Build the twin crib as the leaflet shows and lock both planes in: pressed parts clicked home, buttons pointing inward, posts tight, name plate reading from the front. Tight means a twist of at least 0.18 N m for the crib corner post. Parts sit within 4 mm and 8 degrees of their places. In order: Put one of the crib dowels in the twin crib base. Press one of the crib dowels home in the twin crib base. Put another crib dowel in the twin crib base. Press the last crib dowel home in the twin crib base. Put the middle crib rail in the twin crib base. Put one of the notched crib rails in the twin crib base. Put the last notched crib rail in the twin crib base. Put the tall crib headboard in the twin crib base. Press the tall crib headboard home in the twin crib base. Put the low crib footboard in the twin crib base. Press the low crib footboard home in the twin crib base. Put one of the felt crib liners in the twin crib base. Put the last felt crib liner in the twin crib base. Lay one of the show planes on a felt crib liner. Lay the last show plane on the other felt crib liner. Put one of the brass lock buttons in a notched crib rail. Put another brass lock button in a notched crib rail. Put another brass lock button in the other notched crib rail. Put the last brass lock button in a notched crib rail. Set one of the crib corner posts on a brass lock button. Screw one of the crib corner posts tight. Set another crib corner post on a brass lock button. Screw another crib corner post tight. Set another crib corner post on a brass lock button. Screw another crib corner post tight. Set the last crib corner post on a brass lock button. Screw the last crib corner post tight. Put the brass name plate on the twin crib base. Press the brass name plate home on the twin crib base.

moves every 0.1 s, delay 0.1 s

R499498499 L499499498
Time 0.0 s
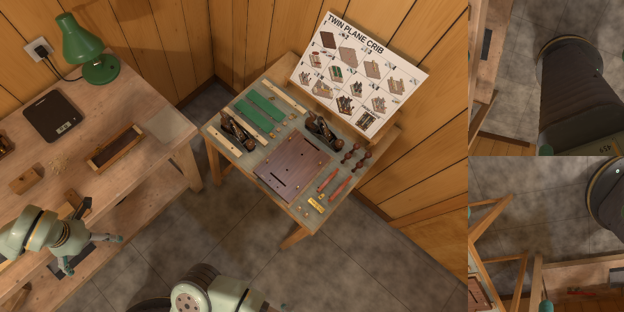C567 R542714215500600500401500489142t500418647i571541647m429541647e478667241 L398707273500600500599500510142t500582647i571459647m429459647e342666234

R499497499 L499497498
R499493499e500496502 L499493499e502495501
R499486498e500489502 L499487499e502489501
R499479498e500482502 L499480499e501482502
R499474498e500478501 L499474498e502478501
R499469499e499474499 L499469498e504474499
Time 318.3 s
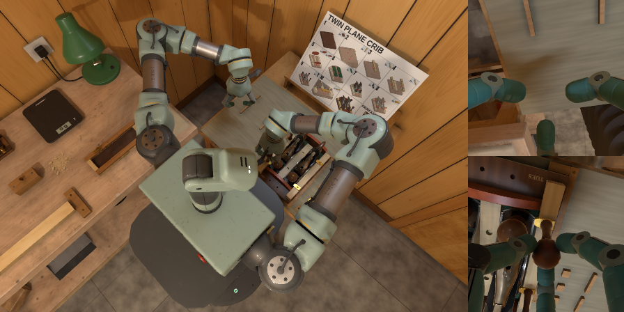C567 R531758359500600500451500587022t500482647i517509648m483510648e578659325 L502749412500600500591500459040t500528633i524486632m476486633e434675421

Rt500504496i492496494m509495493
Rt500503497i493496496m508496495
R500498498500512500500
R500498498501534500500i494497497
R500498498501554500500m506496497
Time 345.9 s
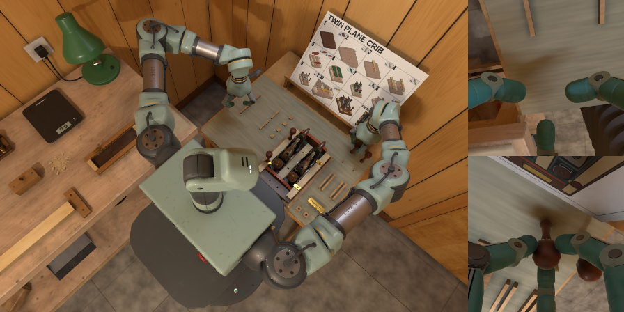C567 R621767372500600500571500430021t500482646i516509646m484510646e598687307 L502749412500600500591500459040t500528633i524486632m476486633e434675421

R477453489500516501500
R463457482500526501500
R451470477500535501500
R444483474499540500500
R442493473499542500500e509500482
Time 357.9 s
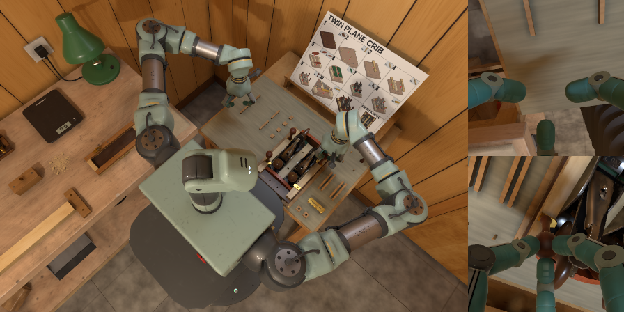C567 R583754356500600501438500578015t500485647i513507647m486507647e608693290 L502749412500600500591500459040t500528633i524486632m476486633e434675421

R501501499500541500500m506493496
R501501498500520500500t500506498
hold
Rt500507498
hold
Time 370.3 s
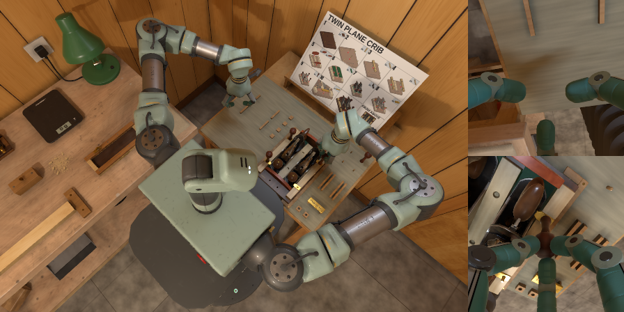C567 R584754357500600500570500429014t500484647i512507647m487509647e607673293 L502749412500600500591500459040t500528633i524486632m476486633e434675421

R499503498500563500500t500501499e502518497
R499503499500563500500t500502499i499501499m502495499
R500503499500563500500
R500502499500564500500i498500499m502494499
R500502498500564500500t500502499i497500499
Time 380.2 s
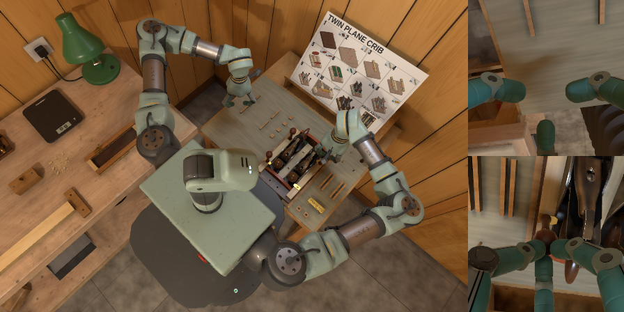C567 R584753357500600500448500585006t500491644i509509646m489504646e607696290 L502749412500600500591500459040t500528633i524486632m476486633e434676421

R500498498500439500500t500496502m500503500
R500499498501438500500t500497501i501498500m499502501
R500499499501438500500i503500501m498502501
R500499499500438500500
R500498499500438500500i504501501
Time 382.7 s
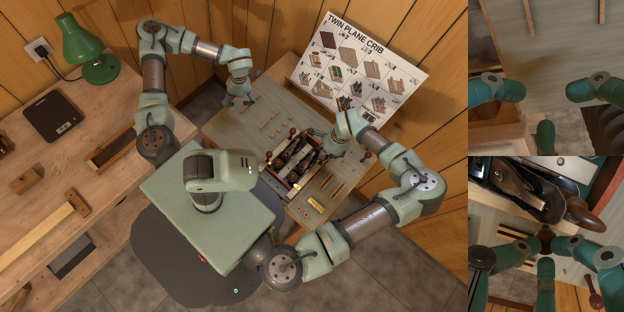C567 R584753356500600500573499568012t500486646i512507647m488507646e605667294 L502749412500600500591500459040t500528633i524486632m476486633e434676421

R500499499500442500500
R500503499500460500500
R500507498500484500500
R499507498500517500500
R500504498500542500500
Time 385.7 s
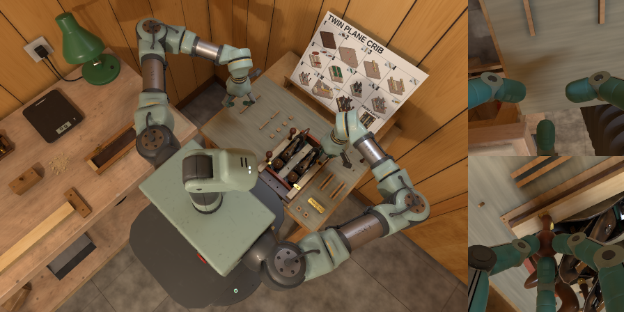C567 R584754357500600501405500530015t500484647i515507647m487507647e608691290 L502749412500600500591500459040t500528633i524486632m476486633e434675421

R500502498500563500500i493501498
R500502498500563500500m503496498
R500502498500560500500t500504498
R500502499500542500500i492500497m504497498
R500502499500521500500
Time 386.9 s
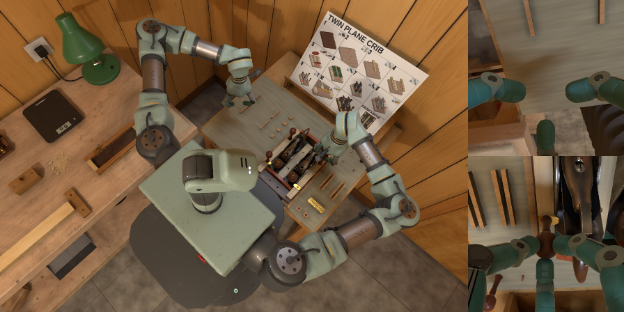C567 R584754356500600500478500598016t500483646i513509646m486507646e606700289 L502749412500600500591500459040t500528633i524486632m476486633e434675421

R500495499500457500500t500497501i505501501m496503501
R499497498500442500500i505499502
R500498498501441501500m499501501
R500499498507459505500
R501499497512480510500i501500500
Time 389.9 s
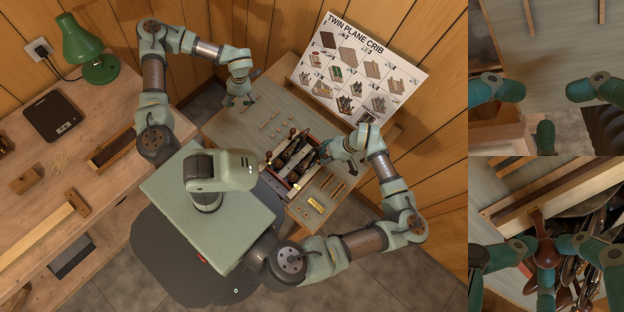C567 R584758356475596512405474516020t500483645i516509645m484509646e610701279 L502749412500600500591500459040t500528633i524486632m476486633e434675421

R499497498500521500500i470485479m529483479
R499498498500521500500
R499498498500521500500
R499498498500521500500
R499498498501521500500
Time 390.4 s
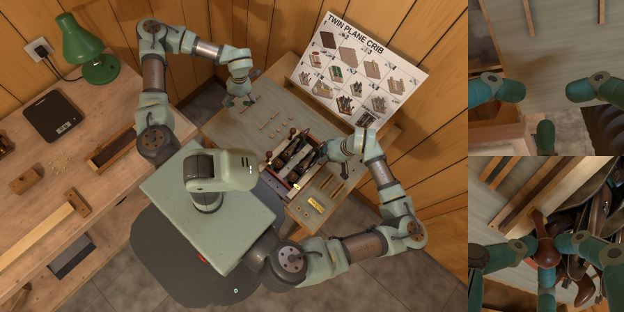C567 R584758356481596520416474547020t500483645i517508645m485510645e610704276 L502749412500600500591500459040t500528633i524486632m476486633e434675421

R499498498501521500500
R499498498501520500500i469487479m527482479
R499498498500514500500
hold
Ri468488479m527481479
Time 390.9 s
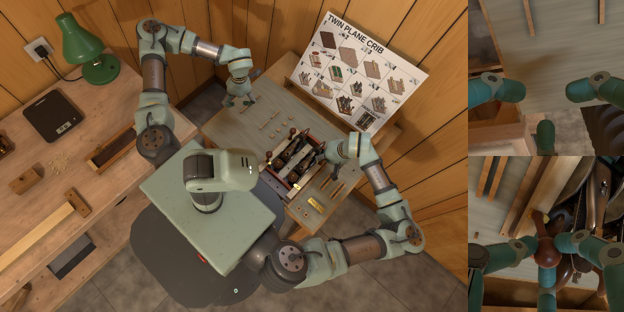C567 R584758356488596525432474569020t500483645i517507645m485510645e610706273 L502749412500600500591500459040t500528633i524486632m476486633e434675421

hold
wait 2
Ri467489479m527481479
R499497498
hold
hold
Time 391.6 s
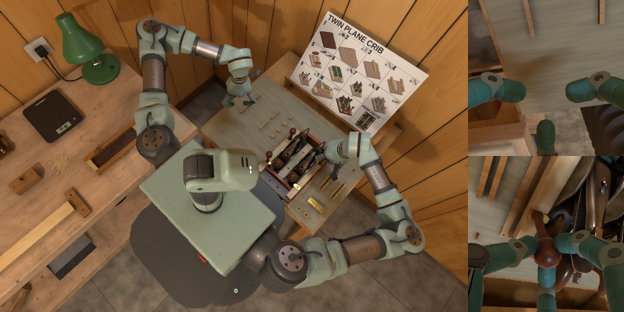C567 R584758356488596524433474569020t500483645i517508645m485510645e610706273 L502749412500600500591500459040t500528633i524486632m476486633e434675421

R500497499500498500500t500517491i474491485m521485485
R500497499501494500500t500506497i490497496m508494496
R500497499501491500500t500499500i501500500m499500500
R500497499501488500500t500499500i501501500m499501500
R500497499500479500500
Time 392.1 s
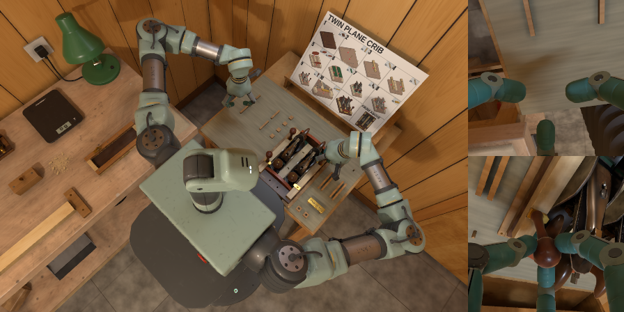C567 R584758356486596524429474566021t500482645i517508646m484509646e610706274 L502749412500600500591500459040t500528633i524486632m476486633e434675421

R500498500500468500500
R501499500500460500500
R501499500500461500500
R500499500500473500500i499499499
R499498499500487500500m502500499
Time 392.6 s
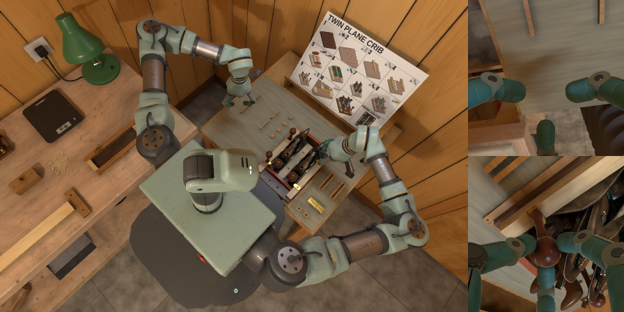C567 R584758356477596514407474524025t500481645i519509646m482511646e610701278 L502749412500600500591500459040t500528633i524486632m476486633e434675421

Ri499498499
hold
Rt500501499
R500499499t500498501i497500501m499500500
Ri494499501
Rt500508497i489496495m511493495
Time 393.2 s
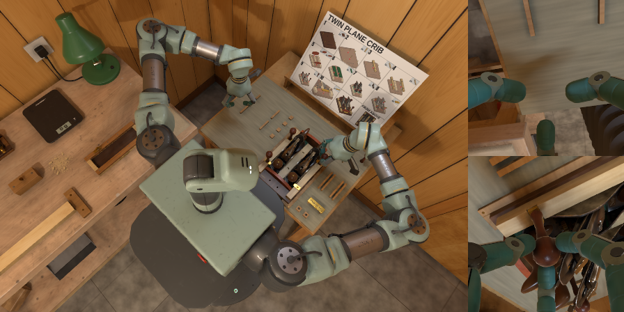C567 R584757356475596512404474513025t500480646i518509646m482511646e610700279 L502749412500600500591500459040t500528633i524486632m476486633e434675421

Rt500517492i480490487m521488488
Rt500520490i476488483m525486484
Rt500515492i480490487m521488487
R500498499500501500500t500514493
R499498499500506500500
R499498498500513500500
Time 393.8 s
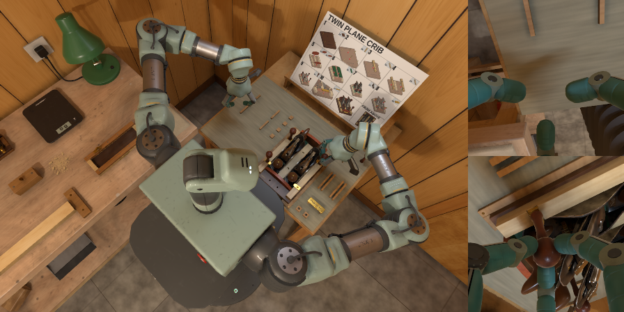C567 R584758356475596511404474514020t500483645i516508645m483510645e610700279 L502749412500600500591500459040t500528633i524486632m476486633e434675421

R499498498501517500500
R499498498501519500500t500515492i477490486m522486486
R499498498500519500500t500518491i474490484m524484484
R499498498500518500500t500520489i470489481m525481481
R499498498500514501500t500521488i469489479m525479479
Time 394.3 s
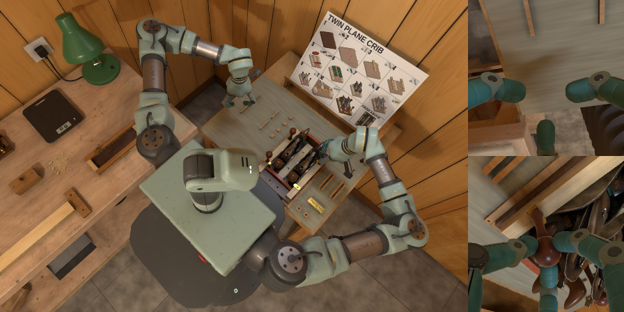C567 R584758356479596518411474536020t500483645i518506645m486512645e610702276 L502749412500600500591500459040t500528633i524486632m476486633e434675421

R499499498500510501500i468491479
R499498498500508500500m524478480
R499498498500507500500
R499498498500507500500i467493480m523476480
R499498498500506500500
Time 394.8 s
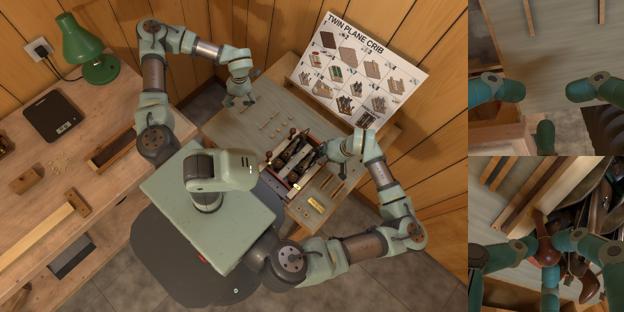C567 R584758356482596520418474550019t500483644i518504645m487513645e610704275 L502749412500600500591500459040t500528633i524486632m476486633e434675421

R499498498501506500500
R499498498501507500500t501520488i467495480m523475479
R499498498500507501500
R499498499500507501500
R499498499500507500500t501520489i466495480m523474479
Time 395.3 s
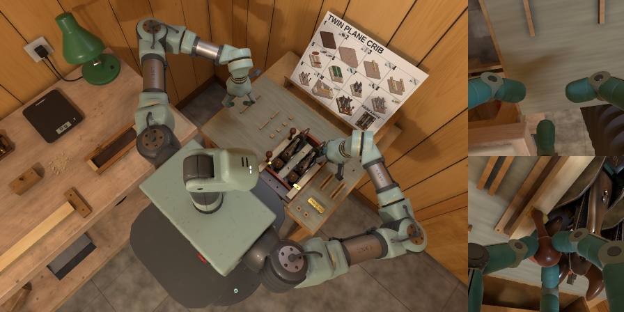C567 R584758356484596523423474559019t500483644i518505645m487513645e610705274 L502749412500600500591500459040t500528633i524486632m476486633e434675421

R499498499500506500500
R499498499500505500500t501520489i466496480m522473478
hold
Rt501520489i466497480
R499499499500500500500
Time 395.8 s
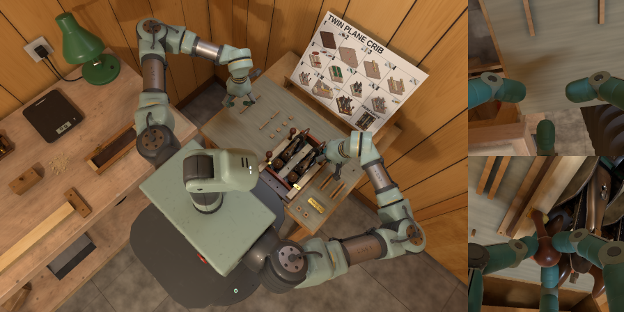C567 R584758356486596523428474564019t500483644i517505645m486512645e610706274 L502749412500600500591500459040t500528633i524486632m476486633e434675421

hold
Rt501520489i465498480m522472477
Rt501520489
Rt501520489i465499480m522471477
Rt501518490i468495481m524475478
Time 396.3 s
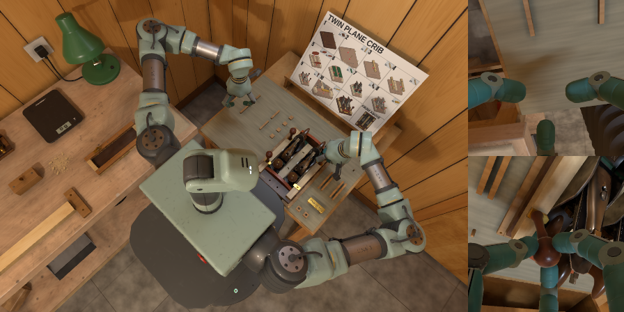C567 R584758356486596523427474564019t500483644i517506645m486512645e610705274 L502749412500600500591500459040t500528633i524486632m476486633e434675421

Rt501508496i486496494m511487493
Rt500499500i501500500m501500500
Rt500498500i501501500m499501500
R500499499t500498500i502502500m498502500
Rt500497500i502503500m497502500
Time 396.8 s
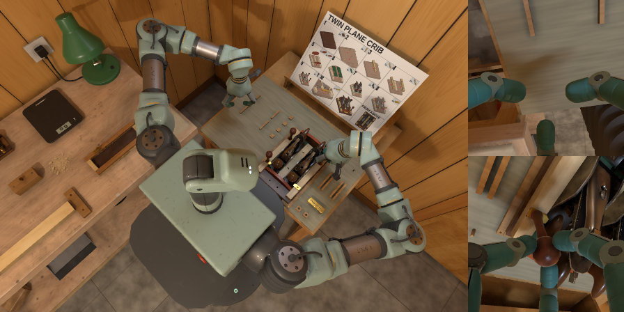C567 R584757356486596523428474564023t500481645i519505645m485513646e610705274 L502749412500600500591500459040t500528633i524486632m476486633e434675421

Rt500494500i504505500m494502500
Rt500493501i504506501m494501500
Rm495500500
Rt500497501i502503501m496499501
Rt500499501i501502501
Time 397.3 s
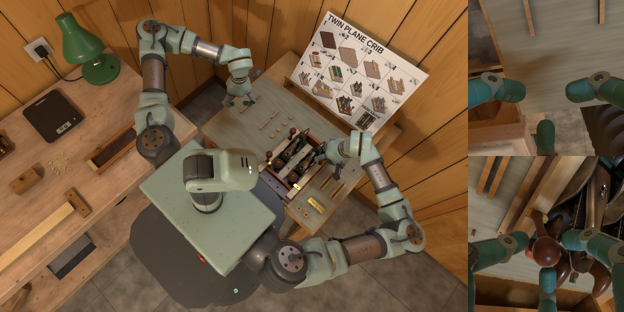C567 R584758356486596523428474564037t500473646i523512646m478515646e610706274 L502749412500600500591500459040t500528633i524486632m476486633e434675421

Rt500499501
hold
R500499499500493500500
R500498500501483500500
R500483500501482501500
R500463500500488500500
R505457500499484499500
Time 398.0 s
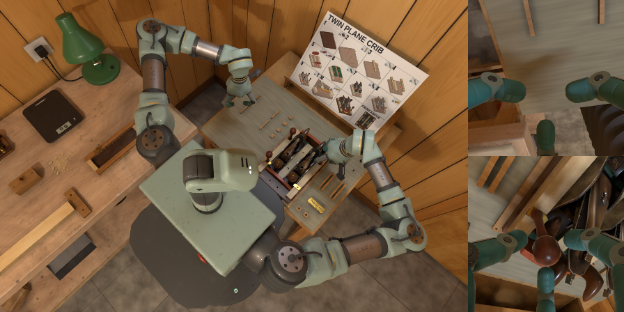C567 R584756356482596521419473552040t500472647i524514647m476514647e610704275 L502749412500600500591500459040t500528633i524486632m476486633e434675421

R511469501499469498500
R517485502498455498500
R520493503499448498500
R521495503499446497500
R520496503500446496500
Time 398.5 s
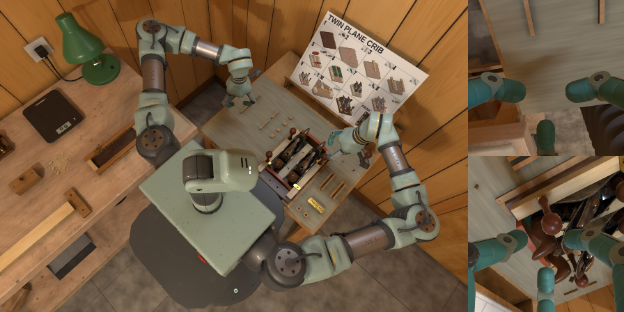C567 R588745357477597511404476515040t500472647i524514647m476514647e611690281 L502749412500600500591500459040t500528633i524486632m476486633e434675421

R520496503501445496500
R519497502502445496500
R520498502502445496500
R519498502503445496500
R520498502503445497500
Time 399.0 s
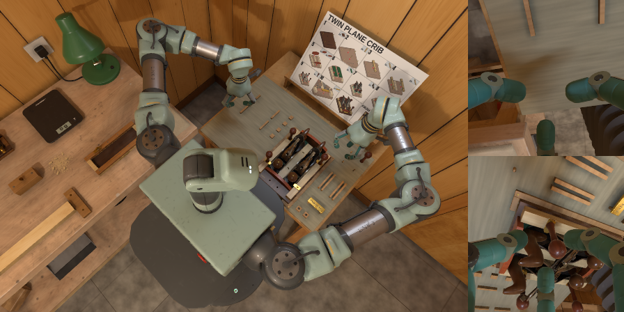C567 R599744358483598491431482430040t500472647i524514647m476514647e607679293 L502749412500600500591500459040t500528633i524486632m476486633e434675421

R519498501503445497500
R520498501504446498500
R520499501504445498500
R520500500504446499500
R519501501504445500500
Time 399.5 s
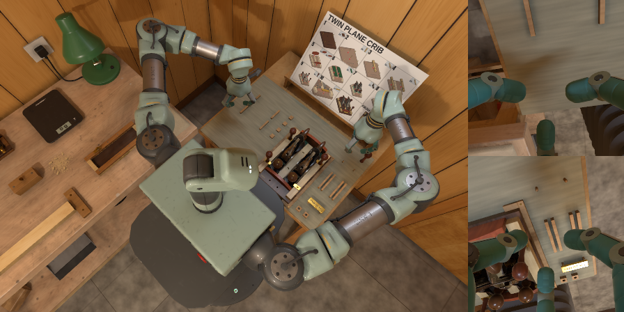C567 R609743360497599487509488401040t500472647i524514647m476514647e605673297 L502749412500600500591500459040t500528633i524486632m476486633e434675421

R520501501504445501500
R521502501504445501500
R521504500504446502500
R520505500503446502500
R520508500503445503500
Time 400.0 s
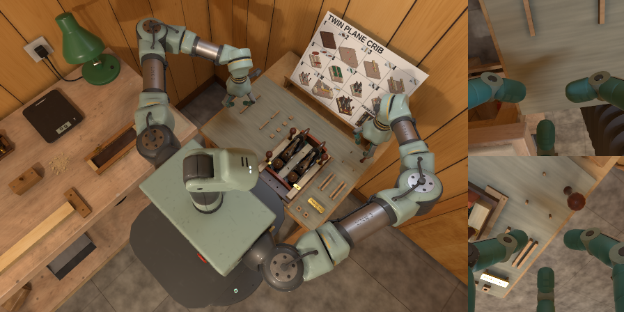C567 R618745361504600494582493443040t500472647i524514647m476514647e606671295 L502749412500600500591500459040t500528633i524486632m476486633e434675421

R520511501502445503500
R520516501502446503500
R519522501501448503500
R516528501501457502500
R511532500500470502500
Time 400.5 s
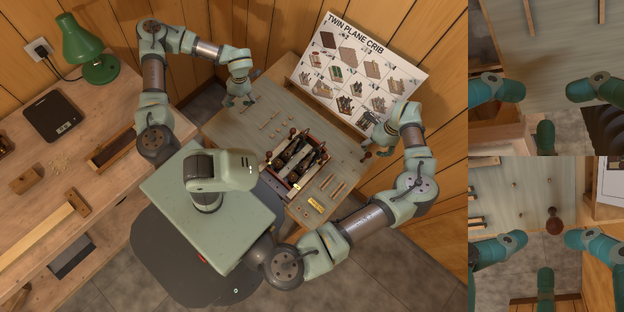C567 R628751362501600500597499524040t500472647i524514647m476514647e606676296 L502749412500600500591500459040t500528633i524486632m476486633e434675421

R505525499500484501500
hold
hold
R499498498
hold
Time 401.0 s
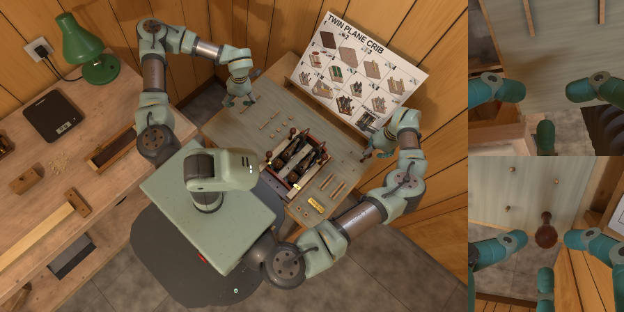C567 R631761363499600500587501550040t500472647i524514647m476514647e604683299 L502749412500600500591500459040t500528633i524486632m476486633e434675421

hold
R499505499
R499513499500499499500
R499519498
R499519498
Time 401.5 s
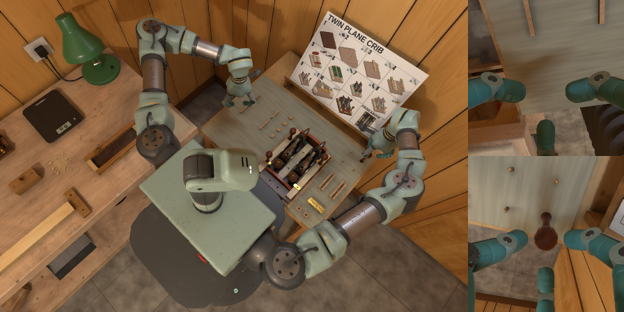C567 R631763363500600500587500550040t500472647i524514647m476514647e603684300 L502749412500600500591500459040t500528633i524486632m476486633e434675421

R499514498
hold
R499501498
hold
R499499498
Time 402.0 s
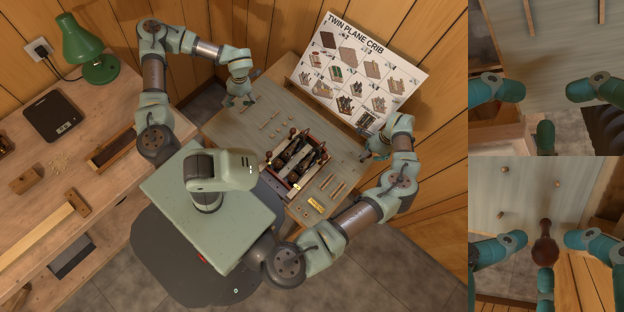C567 R631769363500600500586500551040t500472647i524514647m476514647e603688301 L502749412500600500591500459040t500528633i524486632m476486633e434675421

Rt500502500i498499500m502499500
Rt500510500i491495500m509495500
Rt500503499i496498499m504498499
Rt500501500i499499500m501499500
Rt500505500i496498500m504498500
Rt500505499i495497499m505497499
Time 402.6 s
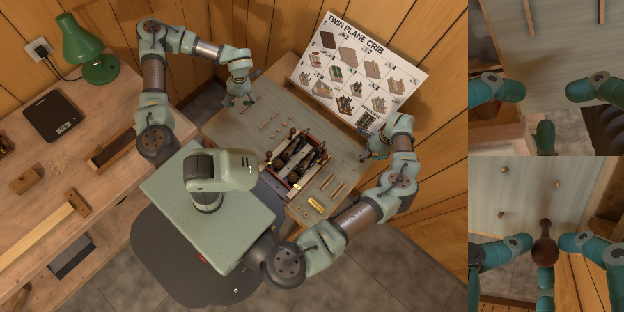C567 R631769363500600500586500551029t500477646i519511646m481511646e603688301 L502749412500600500591500459040t500528633i524486632m476486633e434675421

Rt500501500i499500500m501500500
Rt500501499i499499499m501499499
Rt500504499i495497498m505497498
Rt500508497i490494495m510494495
R499498498t500509497i488494495m511494495
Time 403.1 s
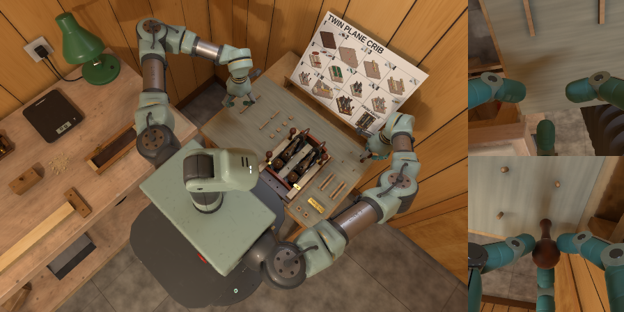C567 R631769363500600500586500551023t500480646i517510646m483510646e603688301 L502749412500600500591500459040t500528633i524486632m476486633e434675421

R498490498i489494495
R497478497
R489463493500497500500
R476454488500492500500
R460455481500487500500
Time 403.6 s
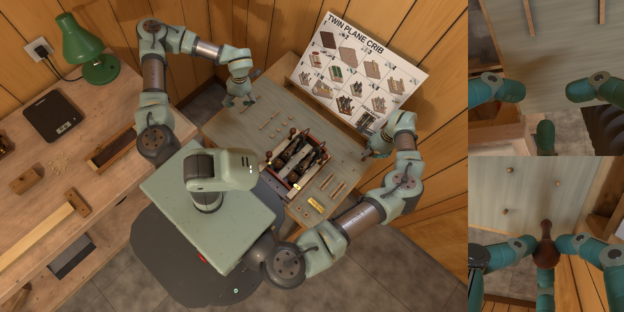C567 R630763362500600500586500551021t500482646i516509646m484509646e604683298 L502749412500600500591500459040t500528633i524486632m476486633e434675421

R446464475500483501500e513471468
R437477471500481501500e511482469
R434486470500480501500e508488475
R433493470500479501500
R432496470499479501500
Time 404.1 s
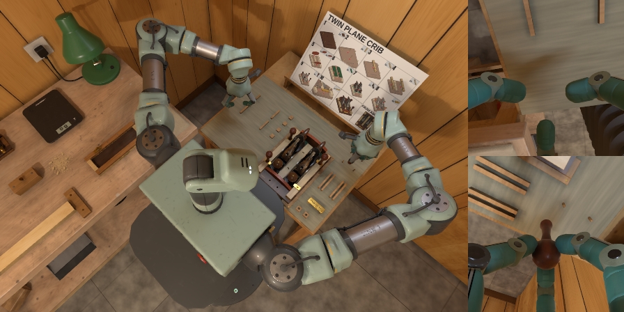C567 R606748352501600501570499572021t500482646i516509646m484509646e610670283 L502749412500600500591500459040t500528633i524486632m476486633e434675421

R432499470499479501500
R432499470499479500500
R433499470500479501500
R435500471500480501500
R446503476500483501500
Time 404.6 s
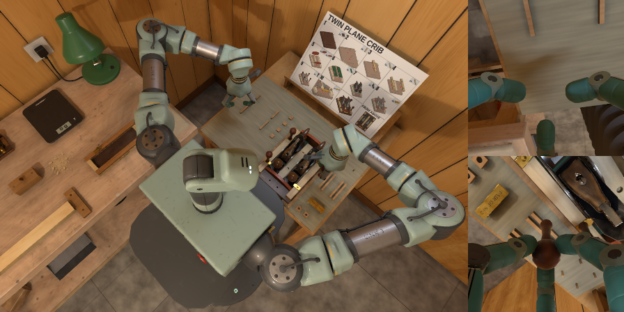C567 R575748339501600500542499591021t500482646i516509646m484509646e611667281 L502749412500600500591500459040t500528633i524486632m476486633e434675421

R461506482500488500500
R478505489499493501500
hold
R498500498500499501500
hold
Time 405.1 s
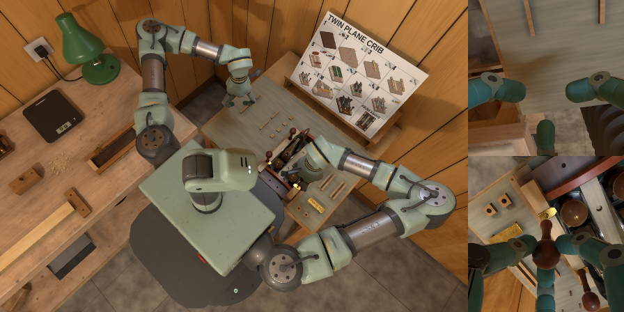C567 R559750331500600500525500597021t500482646i516509646m484509646e609668287 L502749412500600500591500459040t500528633i524486632m476486633e434675421

hold
hold
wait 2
R500500499
hold
hold
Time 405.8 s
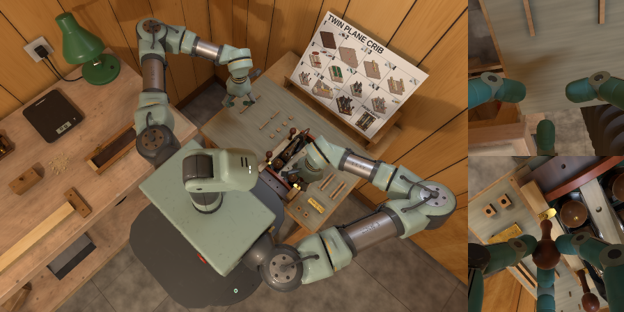C567 R559750332500600500525500597021t500482646i516509646m484509646e609668287 L502749412500600500591500459040t500528633i524486632m476486633e434675421

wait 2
R499501499
R499503499
R500505498
R500505498
R500505498
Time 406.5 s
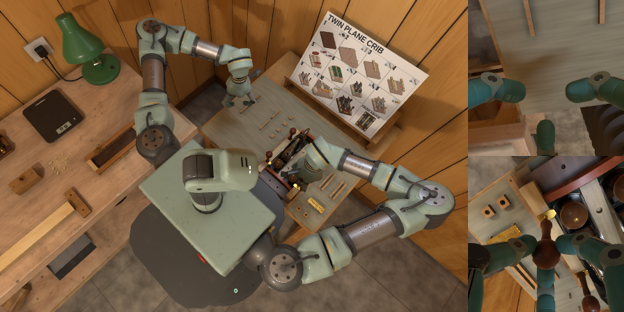C567 R559751332500600500525500597021t500482646i516509646m484509646e609669287 L502749412500600500591500459040t500528633i524486632m476486633e434675421

R500505499500500499500
R500505499
R500505498t500508496i490493495m510496496
R500504498
R500504498
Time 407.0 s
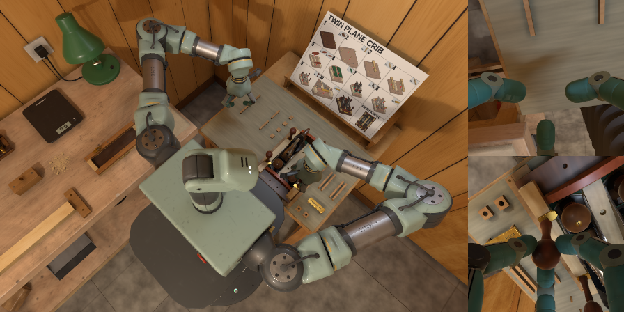C567 R559754332501600500525500597021t500482646i516509646m484509646e609671288 L502749412500600500591500459040t500528633i524486632m476486633e434675421

R500503499
R499502499
R499501499
R500501498
R500501498
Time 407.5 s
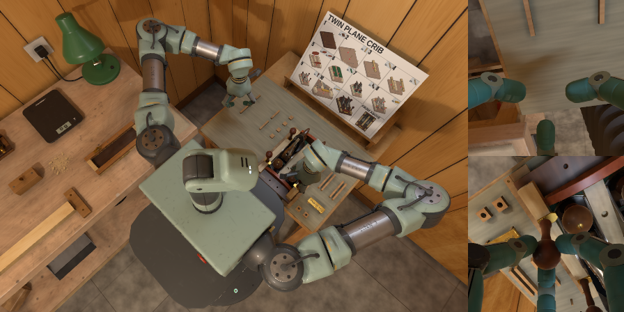C567 R559756332501600500525500597021t500482646i516509646m484510646e609672289 L502749412500600500591500459040t500528633i524486632m476486633e434675421

R500501499
R500501499
R500501499
R500502498
R500503499
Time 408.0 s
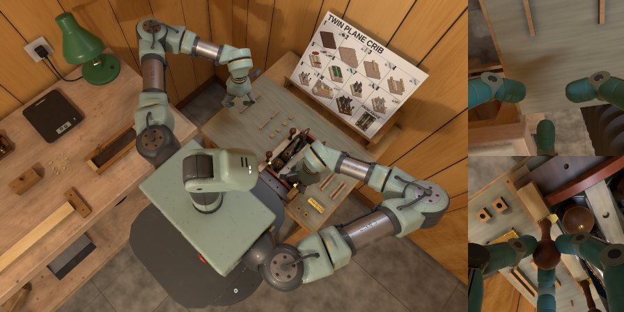C567 R559757331500600500525500597021t500482646i516509646m484510646e609673289 L502749412500600500591500459040t500528633i524486632m476486633e434675421

hold
R500499499i489495495m509495496
hold
hold
hold
